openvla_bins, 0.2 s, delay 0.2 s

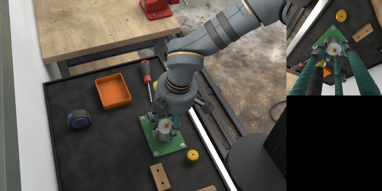R 69 93 863, -8 61 79, 30 77 -56, 53. Base. Camera 1775, -2 -62 -78

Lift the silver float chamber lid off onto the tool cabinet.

127 120 118 128 128 128 91 128 128 128
